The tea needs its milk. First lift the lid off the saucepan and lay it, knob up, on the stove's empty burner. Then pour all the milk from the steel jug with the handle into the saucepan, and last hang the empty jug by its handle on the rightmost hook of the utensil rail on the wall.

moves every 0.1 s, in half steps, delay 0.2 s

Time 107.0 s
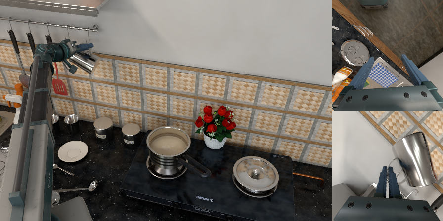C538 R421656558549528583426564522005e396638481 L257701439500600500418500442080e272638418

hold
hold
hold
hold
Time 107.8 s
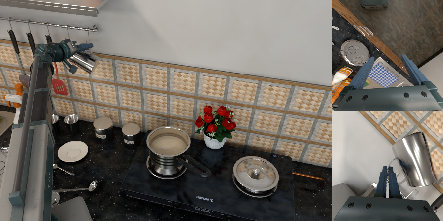C538 R421656558549528583426564522005e396638481 L257701439500600500418500442080e272638418

hold
hold
hold
hold
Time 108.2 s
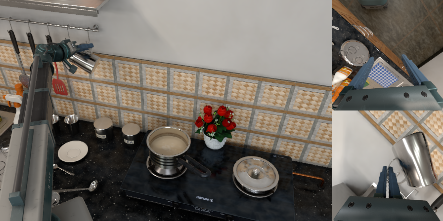C538 R421656558549528583426564522005e396638481 L257701439500600500418500442080e272638418

R499496507498502499500
R499498517495504496500
R497502529491504492500
R500504534489506491500
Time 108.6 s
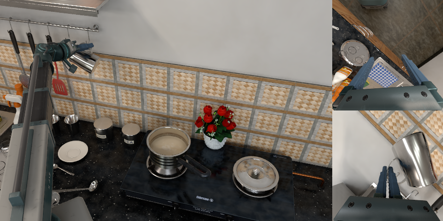C538 R421656560550528582428566522005e395638484 L257701438499600500418500442080e272638418

R503502539491506492500
R507500541494504495500
R510496540
R511496536
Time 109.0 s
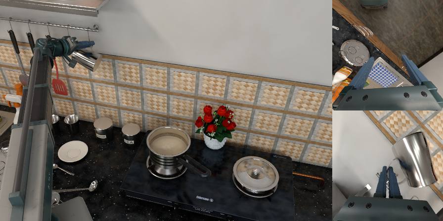C538 R421658569555531578432571520005e392638495 L257701439500600500418500442080e272638418

R508494531
R507496522499500502500
R504502511499500504500
R500510500496500507500
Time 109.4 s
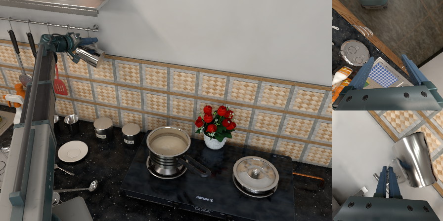C538 R423658576555531577432571520005e393638502 L257701439500600500418500442080e272638418

R500516494495500512500
R500522494493502515500
R500520494494502513500
R497514495494500510500
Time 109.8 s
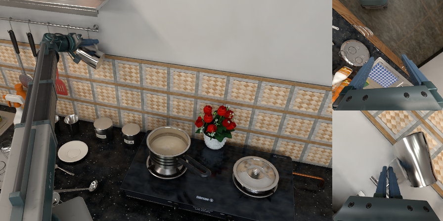C538 R423662576553538576427567518005e395638503 L257701438500600500418500442080e272638418

R498506493
hold
hold
hold
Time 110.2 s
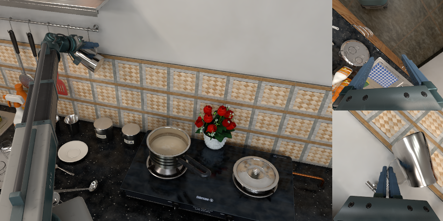C538 R422665576551542575425564516005e395638503 L257701439500600500418500442080e272638418

hold
hold
hold
hold
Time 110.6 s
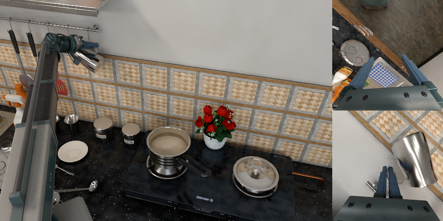C538 R422665576551542575425564516005e395638503 L257701439500600500418500442080e272638418

hold
hold
hold
hold
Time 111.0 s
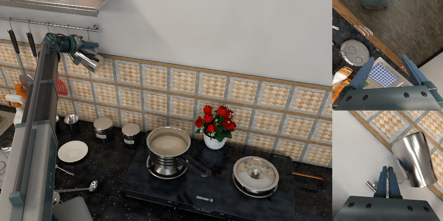C538 R422665576551542575425564516005e395638503 L257701439500600500418500442080e272638418

hold
hold
hold
hold
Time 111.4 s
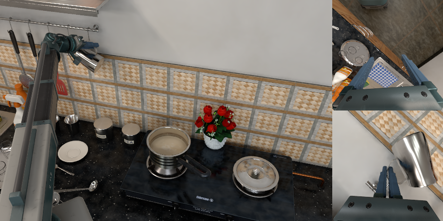C538 R422665576551542575425564516005e395638503 L257701439500600500418500442080e272638418

hold
hold
hold
hold
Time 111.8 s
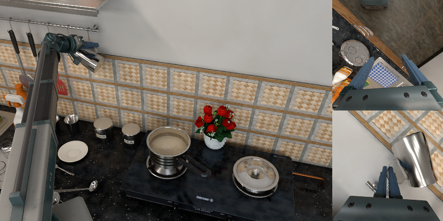C538 R422665576551542575425564516005e395638503 L257701439500600500418500442080e272638418

hold
hold
hold
hold
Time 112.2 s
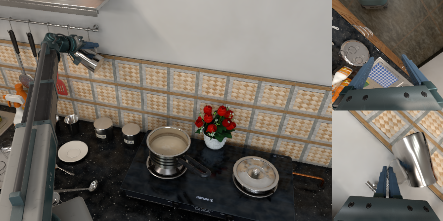C538 R422665576551542575425564516005e395638503 L257701439500600500418500442080e272638418

hold
hold
R501496498500502500517
hold
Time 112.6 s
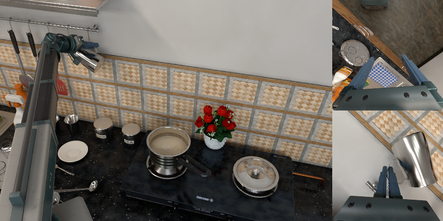C538 R422665576551542575425564516005e395638503 L257701439500600500418500442080e272638418

hold
hold
hold
hold
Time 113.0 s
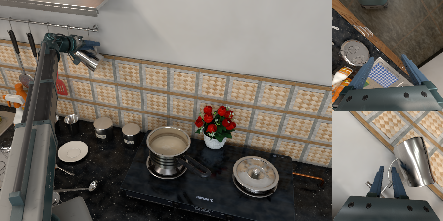C538 R422665576552542574425564516022e395638504 L257701438500600500418500442080e272638418

R499494492
R497494476
R491494461
R487496447
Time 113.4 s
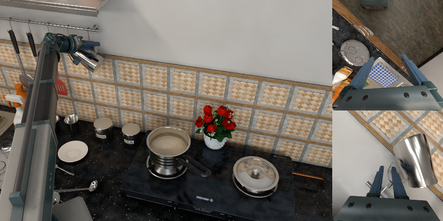C538 R422665574552542574425564517022e395638502 L257701439500600500418500442080e272638418

R485496440500500500540
R483496430500500500540
R480496422500500500540
R479494417500500500540
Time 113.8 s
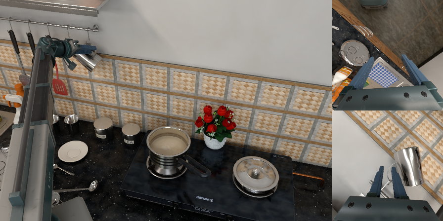C538 R419665562552542574425564516022e392638490 L257701438499600500418500442080e272638418

R481494421500500500540
R486496436499500502531
R491498458
R496496480
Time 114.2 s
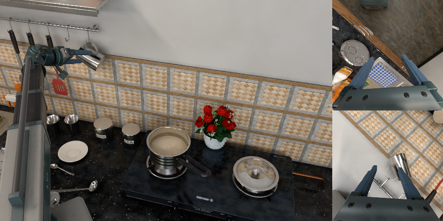C538 R415665545552542575425564516069e390638475 L257701438500600500418500442080e272638418

R498496493500500500500
hold
hold
hold
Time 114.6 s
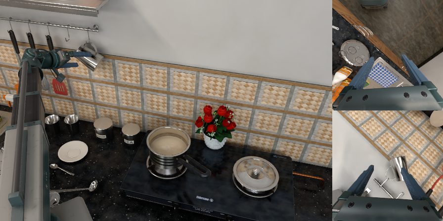C538 R414665544552542575425564516080e389638473 L257701439500600500418500442080e272638418

hold
hold
hold
hold
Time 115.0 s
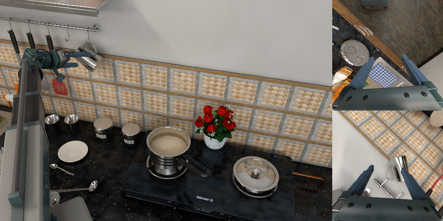C538 R414665544552542575425564516080e389638473 L257701438500600500418500442080e272638418

hold
hold
hold
hold
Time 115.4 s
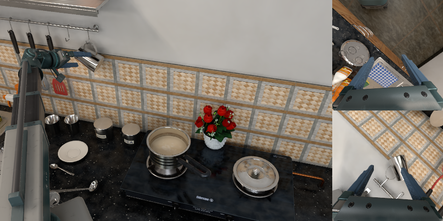C538 R414665544552542575425564516080e389638473 L257701438500600500418500442080e272638418

hold
hold
hold
hold
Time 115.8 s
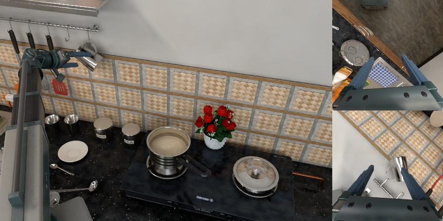C538 R414665544552542575425564516080e389638473 L257701438500600500418500442080e272638418

hold
hold
hold
hold
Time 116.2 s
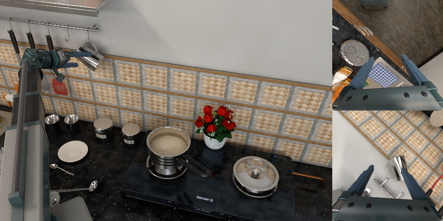C538 R414665544552542575425564516080e389638473 L257701438500600500418500442080e272638418

hold
hold
hold
hold
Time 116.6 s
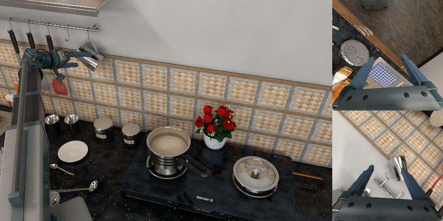C538 R414665544552542575425564516080e389638473 L257701438500600500418500442080e272638418

hold
hold
hold
hold
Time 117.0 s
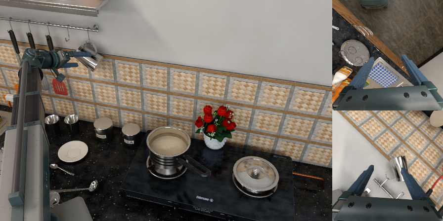C538 R414665544552542575425564516080e389638473 L257701438500600500418500442080e272638418

hold
hold
hold
hold
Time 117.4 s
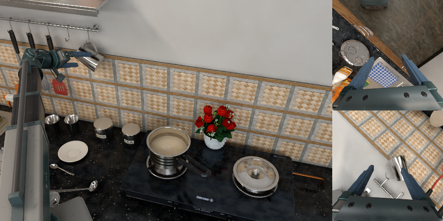C538 R414665544552542575425564516080e389638473 L257701438500600500418500442080e272638418

hold
hold
hold
hold
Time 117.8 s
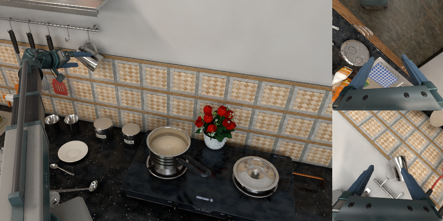C538 R414665544552542575425564516080e389638473 L257701438500600500418500442080e272638418

hold
hold
hold
hold
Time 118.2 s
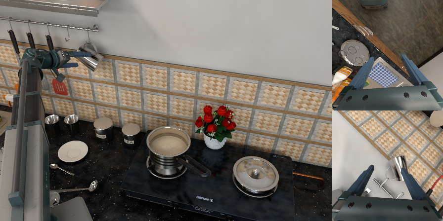C538 R414665544552542575425564516080e389638473 L257701438500600500418500442080e272638418

hold
hold
hold
hold
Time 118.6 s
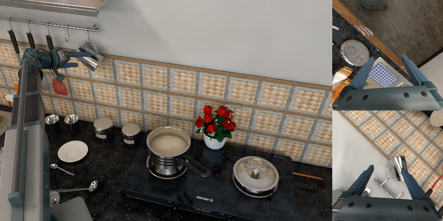C538 R414665544552542575425564516080e389638473 L257701438500600500418500442080e272638418

hold
hold
hold
hold
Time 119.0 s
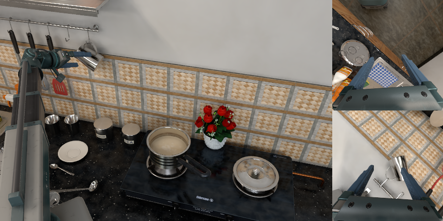C538 R414665544552542575425564516080e389638473 L257701438500600500418500442080e272638418

hold
hold
hold
hold
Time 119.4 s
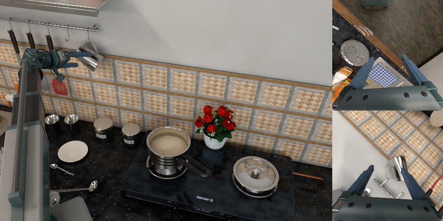C538 R414665544552542575425564516080e389638473 L257701438500600500418500442080e272638418

done
